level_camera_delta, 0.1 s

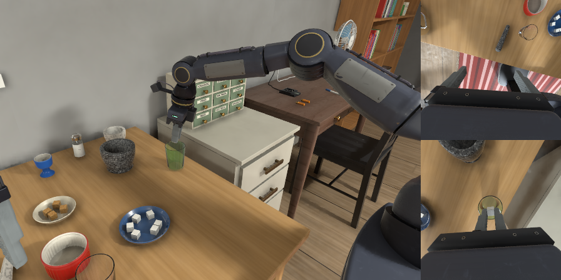R -93 409 762, -17 98 12, 22 -8 97, 15. L -200 209 113, 0 100 0, 55 0 84, 110. Base. Camera 529, 2 48 88, 100 -4 0

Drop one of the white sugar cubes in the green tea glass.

R499505500500500500496 L500500500 B500500500
